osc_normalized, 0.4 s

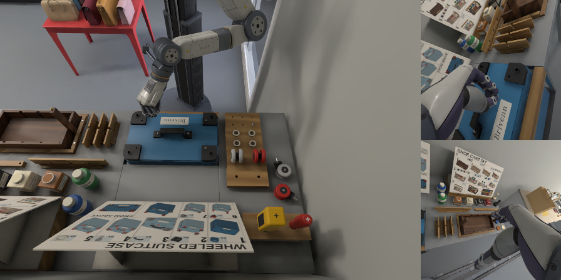R 446 68 466, 0 0 -100, 100 0 0, 96, tips 15 -12 123, 21 106 124, 4 106 125, -13 107 122, -28 104 102. L 376 314 92, 1 10 -99, -100 10 1, 2, tips 15 -37 124, 24 -53 125, 6 -55 126, -10 -41 64, -21 -40 57. Base. Camera 618 762 723, -38 -30 -87, -63 78 1

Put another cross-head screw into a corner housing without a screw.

[0.000, 0.000, 0.000, 0.000, 0.000, 0.000, -1.00, 0.000, 0.000, 0.000, 0.000, 0.000, 0.000, 0.000, 0.000, 0.000, 0.000, 0.000, 0.000, 0.000, 0.000, 0.000, 0.088, -0.087, -0.079, -0.009, -0.001, -0.133, 1.00, 0.000, 0.000, 0.000, 0.000, 0.000, 0.000, 0.000, 0.000, 0.000, 0.000, 0.000, 0.000, 0.000, 0.000, 0.000, 0.000, 0.000, 0.000]
